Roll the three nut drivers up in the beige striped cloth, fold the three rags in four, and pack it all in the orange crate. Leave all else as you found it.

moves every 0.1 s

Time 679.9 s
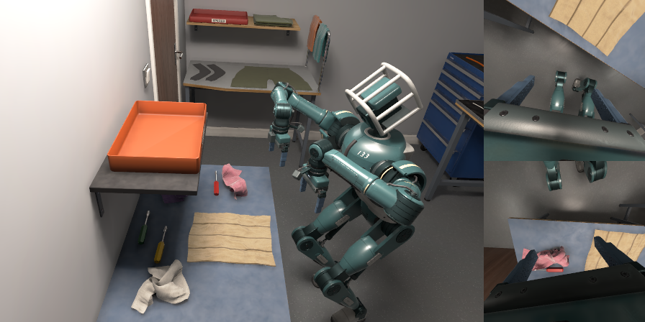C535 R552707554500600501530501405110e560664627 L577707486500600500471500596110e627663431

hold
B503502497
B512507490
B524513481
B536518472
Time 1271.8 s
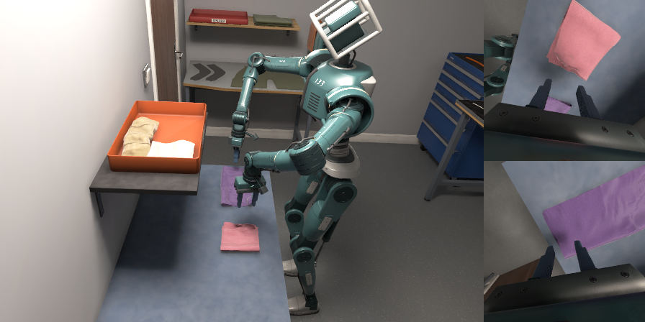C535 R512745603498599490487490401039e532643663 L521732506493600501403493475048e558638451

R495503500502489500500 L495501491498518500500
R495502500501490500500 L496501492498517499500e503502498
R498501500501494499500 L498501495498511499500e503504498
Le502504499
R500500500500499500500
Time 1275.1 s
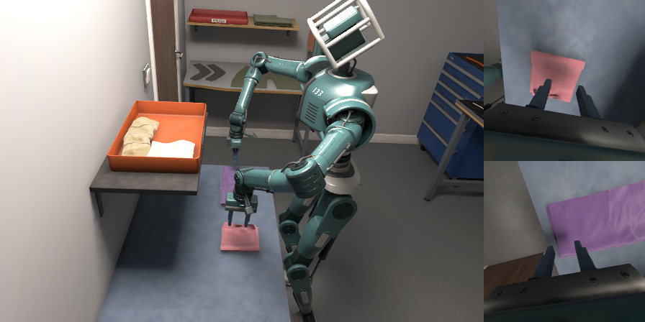C535 R510746602500600492501492400039e535639655 L513733479493600500400493499048e553639426

R504500516 B505516499
R504500516 B505516500
R504501516 B504516500
R504501515 B504516500
R504500516 B504516500
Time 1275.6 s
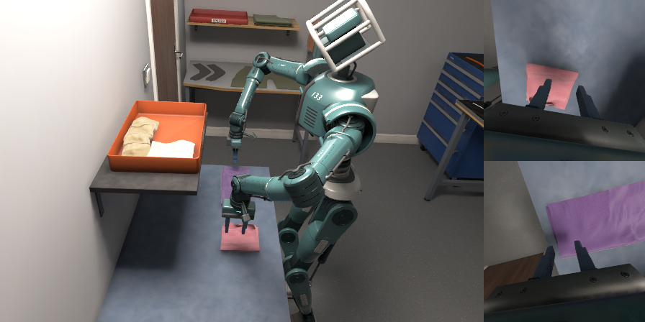C535 R510746602500600492501492400039e539639652 L510733470493600500400493499048e550639417

R504500516 B505516500
R504500515 B505516500
R504500515 B504516500
R504500515 B504516499
R504500515 B504515499
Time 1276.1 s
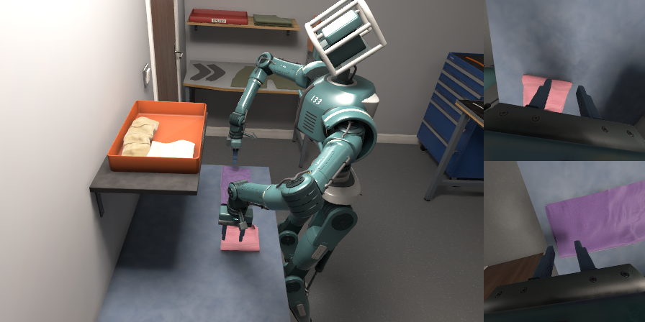C535 R510746602500600492501492400039e542638648 L508733461493600500400493499048e548639408

R503500514 B504514500
R503500514e508497506 B504514500
R503500513e508496506 B504514500
R503500512e507497505 B503513500
R504500512 B503512500
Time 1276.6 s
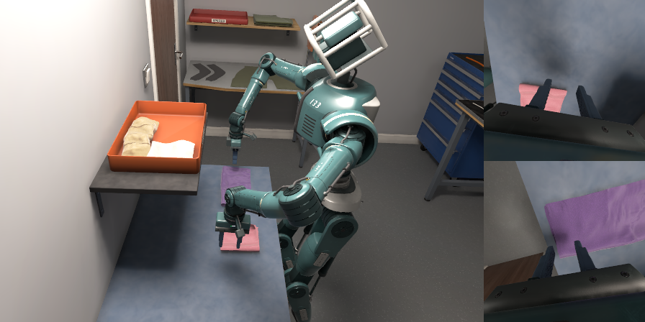C535 R510746602501600492501492400039e545637644 L506733453493600500400493499048e545639401

R503500512 B503512500
R503500511 B503511500
R502500510 B503510500
R502500509 B503510500
R502501509 B502509499
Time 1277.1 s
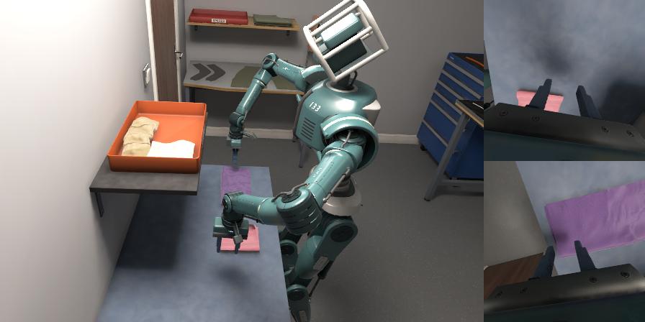C535 R510746602501600492501492400039e548636641 L504733447493600500400493499048e544639394

R502500507 B502508499
R502500507 B502507500
R502500506 B502506500
R501500505 B501505500
R501500504 B501504500
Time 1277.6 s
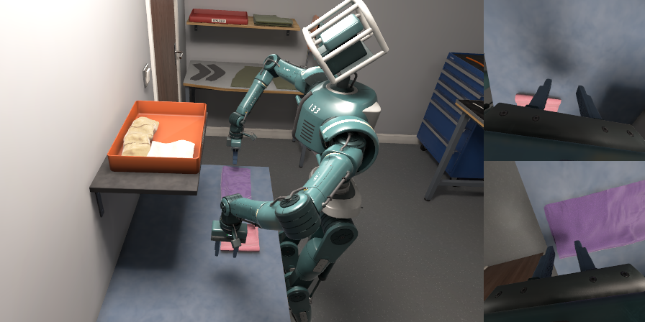C535 R510746601501600492501492400039e550636638 L503733444493600500400493500048e543639391

R501500504 B501503500
B501502500
R500500502 B501502500
hold
R500500500
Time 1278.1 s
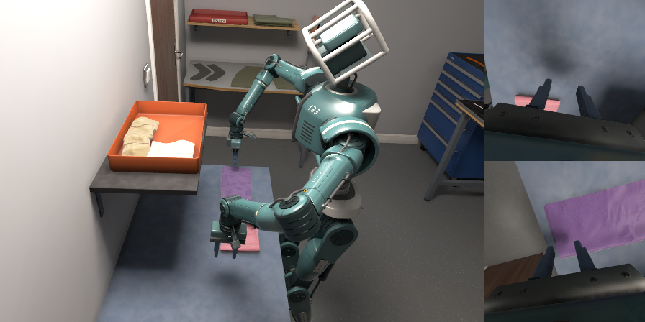C535 R510746601501600492501492400039e550636638 L503733443493600500400493500048e542639390

hold
hold
hold
R502508501e499506499
R504517502e500513499
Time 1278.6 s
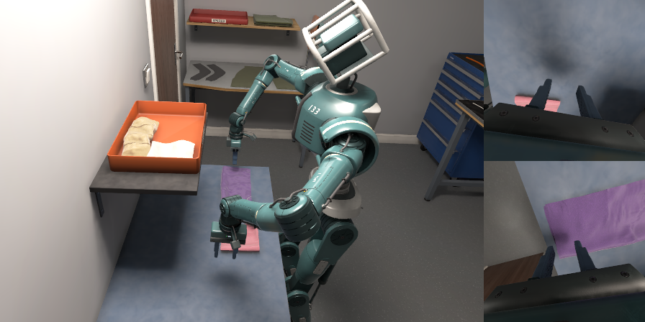C535 R510747601501600492501492400039e550637637 L503733443493600500400493500048e542639390

R505520502e501516499
R505520502e501515499
R504519502e502516499
R503518502500500501500e502513499
R503511502
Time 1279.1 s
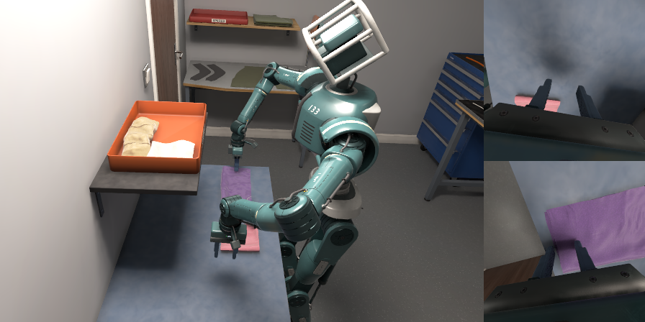C535 R513758603500600492501492400039e550645637 L503733443493600500400493500048e542639390

hold
hold
hold
R500501500
hold
R500502499
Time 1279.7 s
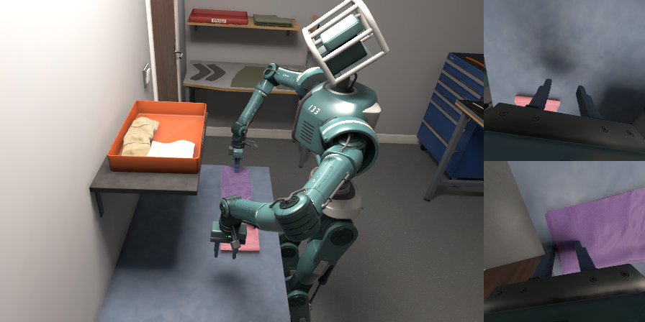C535 R513760603500600492501492400039e550646637 L503733443493600500400493500048e542639390

R500502499
R500502500
hold
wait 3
R500502500499500500495
R500502499
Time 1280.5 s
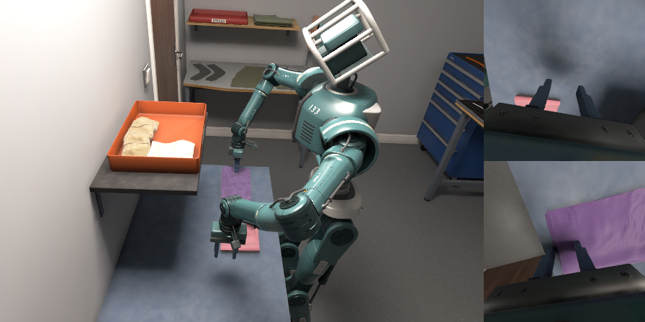C535 R513760603500600492501492400035e550646636 L503733443493600500400493500048e542639390

R500502497499500500490
R500501495498500500500
R500501494497500500496
R500501495
R500501496497500500494
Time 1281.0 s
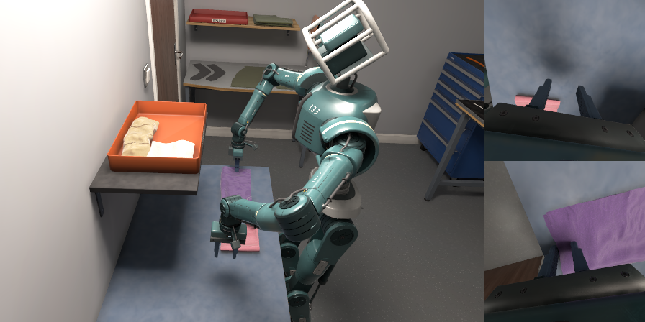C535 R513760602500600490501490400022e550646636 L503733443493600500400493500048e542639390

R500502495
R500501496497500500495
R500501495496500500500
R500501496496500501495
R500501495496500501500
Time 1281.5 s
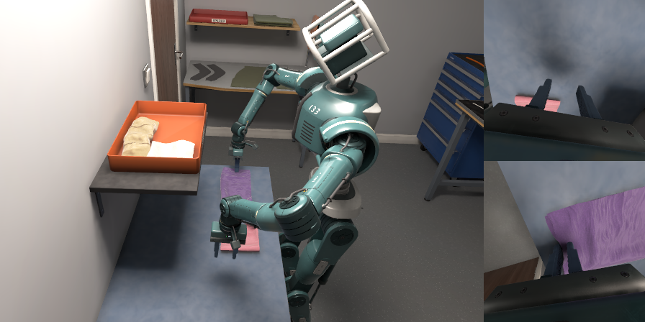C535 R513760600500599485501485401012e551647637 L503733443493600500400493500048e542639390

R500501496495500500494
R500501495493500500494
R500501497492500500500
R500501498494500500500
hold
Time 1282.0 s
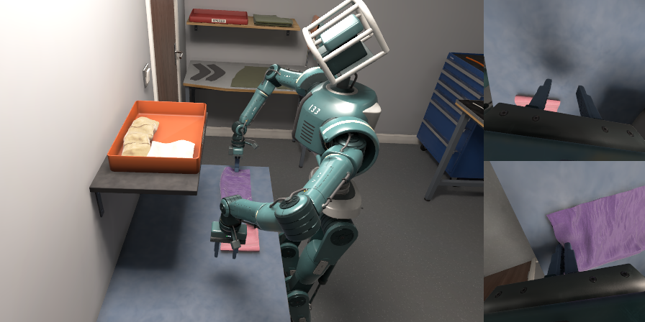C535 R513760599500597475501475403004e553647637 L503733443493600500400493500048e542639390

hold
hold
hold
R501496497504500500500
R501489495508500499500e501497501
R500485496511500500495e501497501
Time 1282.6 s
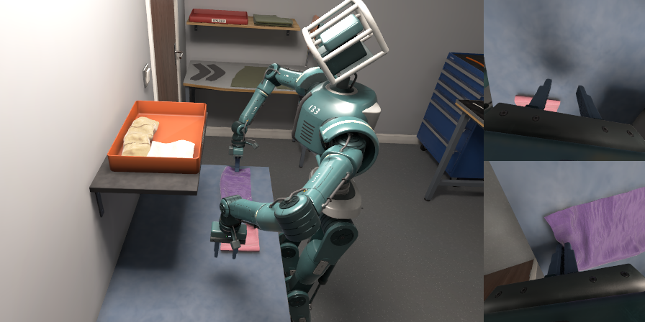C535 R513757598501598481501480402004e553647638 L503733443493600500400493500048e542639390

R501486498511500500500
R500486498511500500500
R500486496511500500500
R500485491511500500500
R500484485511500500500
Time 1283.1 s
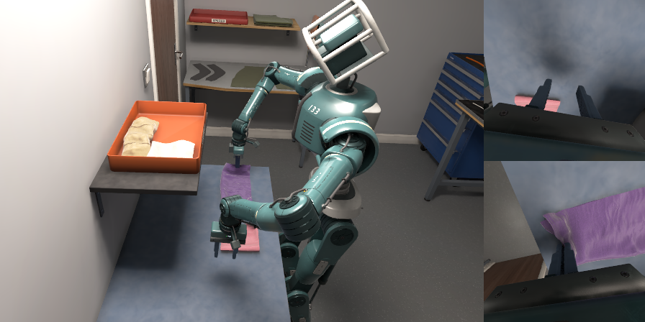C535 R513749595500600502501502400003e550644637 L503733443493600500400493500048e542639390

R500484483512500500500
R500484483512500500500
R500484483511500500500
R500484483511500500500
R500488483510500500500
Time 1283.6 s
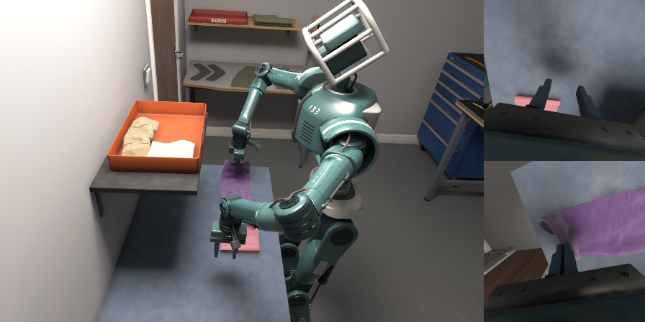C535 R513740586500597524501524403003e539644630 L503733443493600499400493500048e542639390

R500493483508500500500
R500496483506500500500
R501496483506500500500
R501495483507500499500
R500495483507500499500
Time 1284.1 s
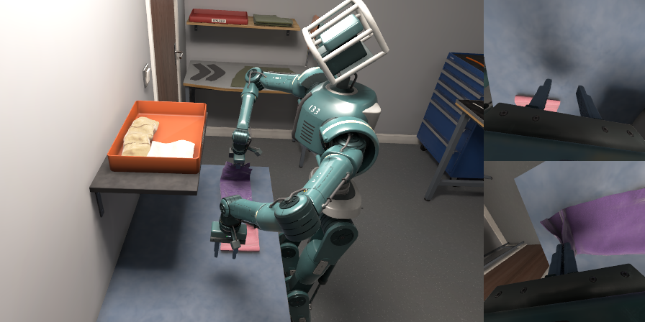C535 R513737576500593537501537407003e528647619 L503733443493600499400493500048e542639390

R500496483507500500500
R500496485506500500500
R500497491504500500500
hold
hold
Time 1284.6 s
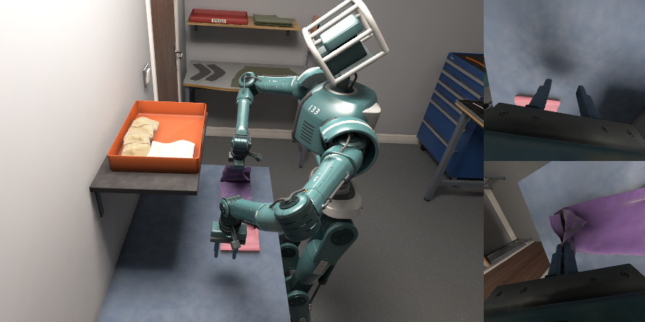C535 R513735570500589545501545411003e521649610 L503733443493600500400493500048e542639390

hold
hold
hold
hold
R500503493502500500500
R500505486504500500500
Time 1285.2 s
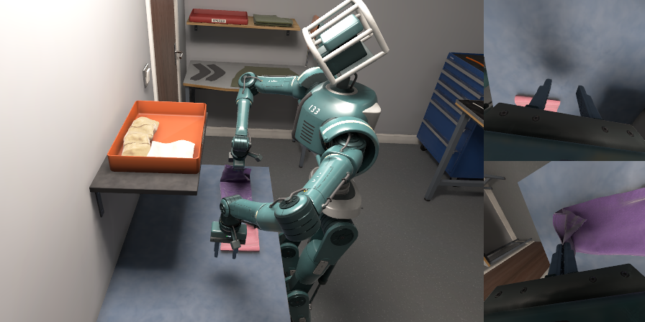C535 R513735569500589546501546411003e521649609 L503733443493600499400493500048e542639390

R500506483506500500500
R500506483506500500500
R500506484505500501500
R500506484504500501500
R500506484505500500500
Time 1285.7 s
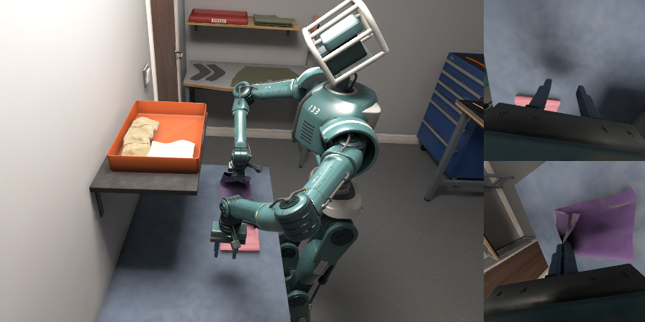C535 R513739560499584554501554416003e515655595 L503733443493600499400493500048e542639390

R500507484505500500500
R500509486503500500500
R499511489
R500513490501500500500
R500513490
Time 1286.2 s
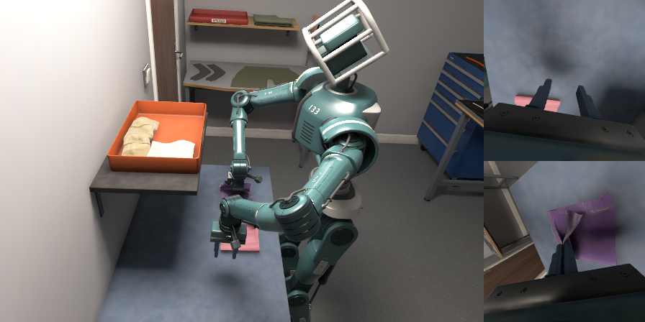C535 R513744553500581559501559419003e514661584 L503733443493600499400493500048e542639390

R500513489501500500500
R500513490
R500513490501500500500
R500513490
R499512490
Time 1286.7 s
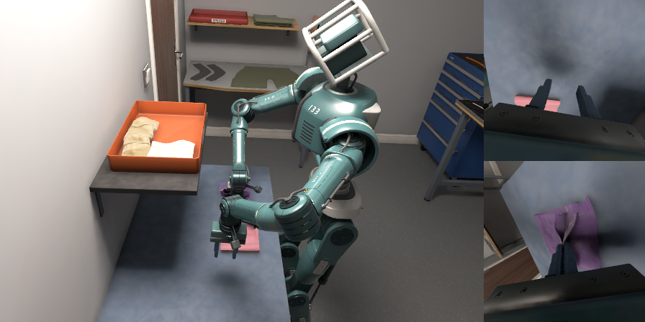C535 R513751547500580560501560420003e515666576 L503733443493600500400493500048e542639390

R500511490501500500500
R500507494
hold
R500500500
hold
R500500499
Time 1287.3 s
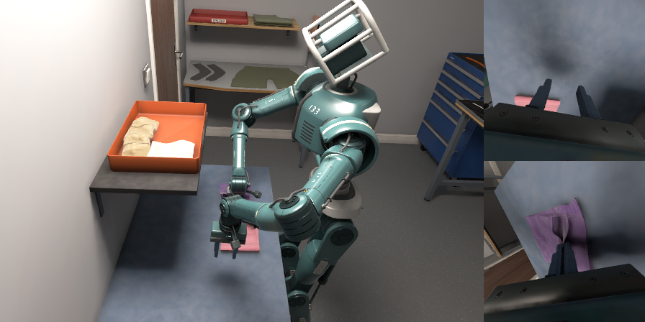C535 R513755544500579561501561421003e516668572 L503733443493600500400493500048e542639390

R501498494501500501500
R501497489
R501498490501500500500
R501501492
R501502494499500500500
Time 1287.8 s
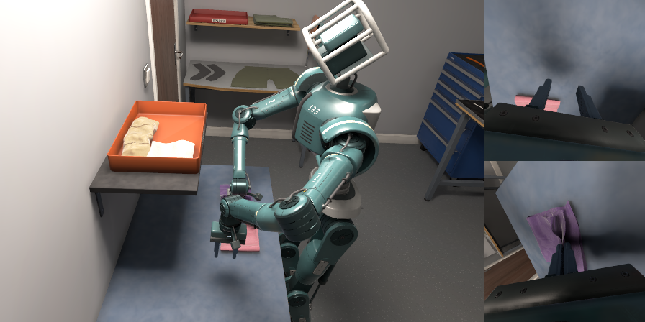C535 R513754540500578562501562422003e516669568 L503733443493600500400493500048e542639390

R500502494
R500501496499500500500
hold
hold
hold
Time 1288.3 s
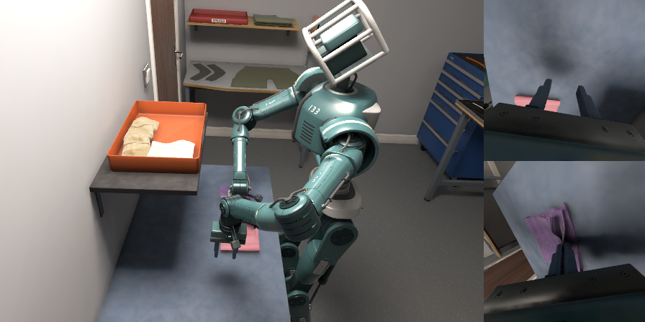C535 R514755538500579561501561421003e516669568 L503733443493600500400493500048e542639390

R500500501500500500519
hold
hold
hold
hold
hold
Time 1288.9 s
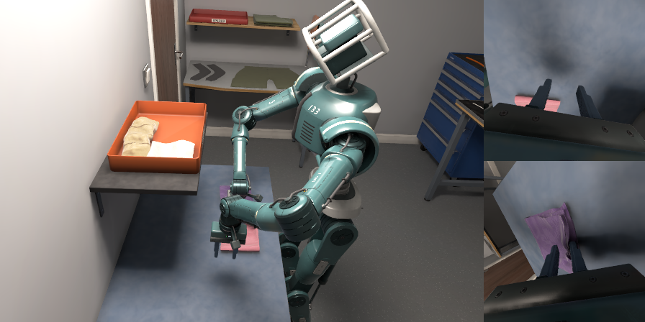C535 R514755538500579561501561421022e516669568 L503733443493600500400493500048e542639390

R500501497498500500500
R501501491494500500500
R502500488492500500500
R502500487491500500500
R502499487491500500500
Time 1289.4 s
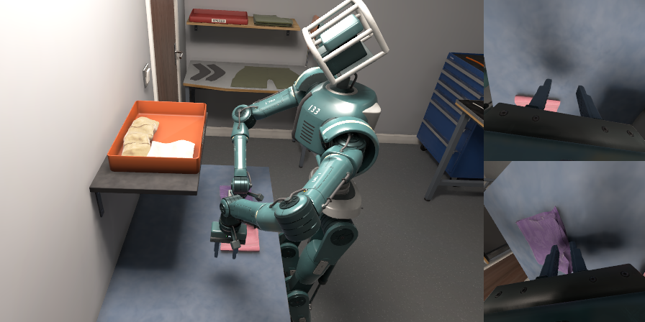C535 R514755533499586550501550414022e516669570 L503733443493600500400493500048e542639390

R502499487491500500500
R501498488491500499500
R501496488491500499500
R501494491492503501503
R501491496495509502500
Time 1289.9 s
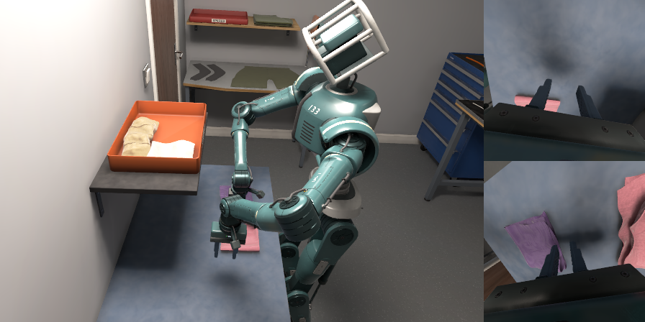C535 R515752527500593536497536407025e515667574 L503733443493600500400493500048e542639390

R500488501497514502505
R499488503497515502500
R498489504496515502500
R498489505496515503500
R497490507497515503504
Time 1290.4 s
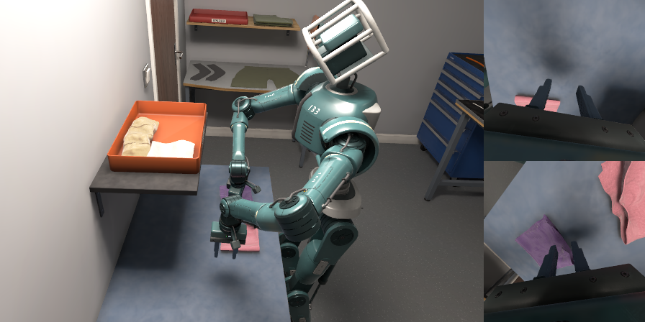C535 R514746529505596529469529410031e515665582 L503733443493600500400493500048e542639390

R496491508497514502500
R496493509497515502503
R496493509497515502500
R497494509497514502500
R496495509497515503500
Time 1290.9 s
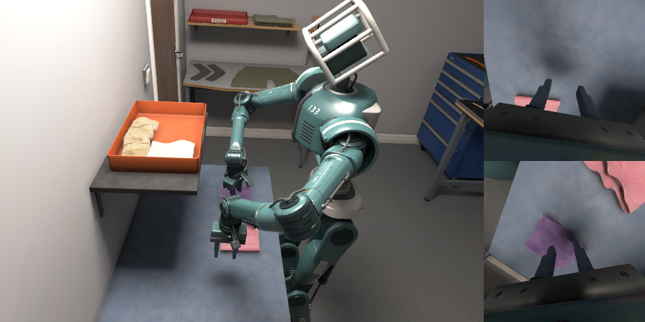C535 R512742534508597522446523419034e517663592 L503733443493600500400493500048e542639390

R495496510497515503504
R495496511497515502500
R495496510497515502503
R495496510496515502500
R495497510496514503500
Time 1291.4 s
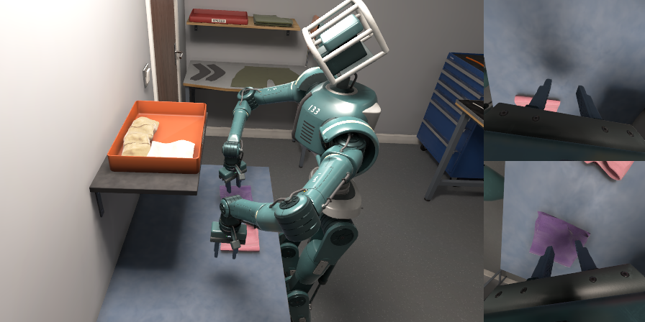C535 R509740540508599512422514440041e521662602 L503733443493600500400493500048e542639390

R495498511497514503500
R494497511497515502504
R494497511497515502500
R494498510497514502500
R494498511497514503500
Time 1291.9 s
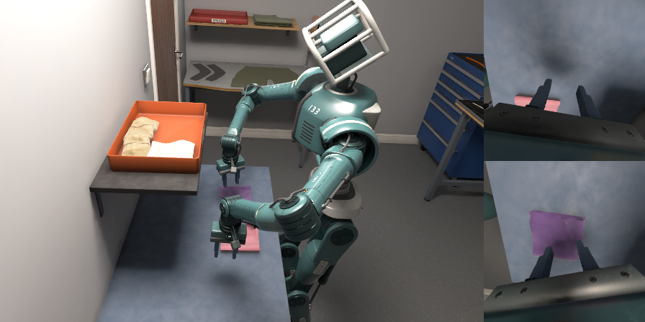C535 R506738546506600505407507463045e526661610 L503733443493600500400493500048e542639390

R495499511497515503505
R494499511496515502500
R495499508497511502500
R498499504499505501500
hold
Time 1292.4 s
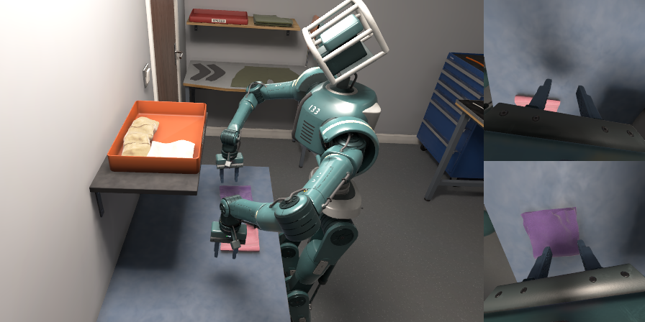C535 R504738550503600499402503482050e530661616 L503733443493600500400493500048e542639390

R500500500
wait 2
R498504500500502499500 L500504517500500498503
R496508500500504498500 L501508534500500496500
R495509501501504498500 L500510541500500495500
R496509501501504498500 L501510540500500495500
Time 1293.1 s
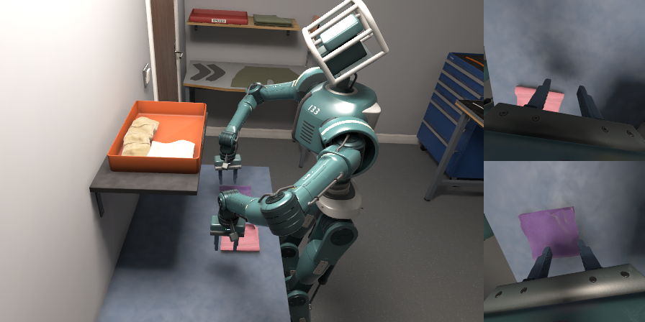C535 R502741550505600500401505486050e530662615 L503736454498600499400498500051e533642397

R497508501500505498500 L501510540501500495500
R496508501500505498500 L501511539501499495500e475510532
R495509501500504498500 L501512539500499495500
R496509500500504498500 L500513539500500495503
R496509500501505498500 L500515538501500495500
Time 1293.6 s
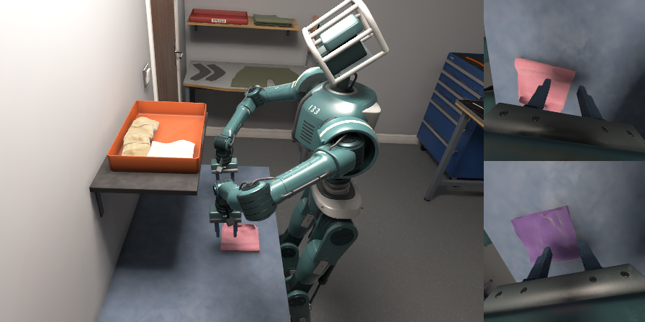C535 R500745551509600500401509494050e529664612 L504742476509600500400509499054e520649415

R496508501501505498500 L501514534501500496500
L501509521500500498500
R499501500
R500500500
hold
